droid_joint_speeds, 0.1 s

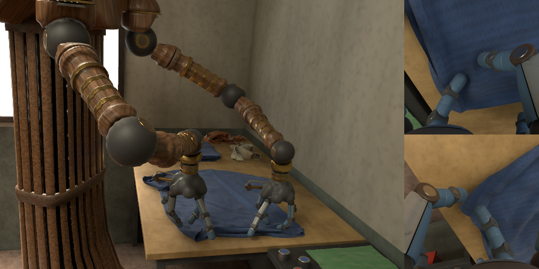R joints 41 68 -122 125 53 -79 40, 420 -81 860, 0 0 -100, 59 81 0, 23, tips 0 -22 179, 142 0 161, 0 20 179, -142 0 161. L joints 30 63 -102 79 65 -75 28, 702 105 816, 0 1 -100, -89 45 0, 31, tips 0 26 176, 143 0 160, 0 -25 176, -143 0 160. Torso joints 456. Base. Camera 769 -1194 1484, -26 93 -26, 96 29 7

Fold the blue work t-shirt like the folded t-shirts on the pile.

[-0.09, -0.01, 0.11, -0.11, 0.08, -0.01, -0.05, 0.83, 0.000, 0.000, 0.000, 0.000, 0.000, 0.000, 0.000, 0.000, 0.000, 0.000, 0.000, 0.000, 0.00, 0.00, 0.00, 0.00, 0.00, 0.00, 0.00, 0.79, 0.000, 0.000, 0.000, 0.000, 0.000, 0.000, 0.000, 0.000, 0.000, 0.000, 0.000, 0.000, 0.000, 0.000, 0.000, 0.00]
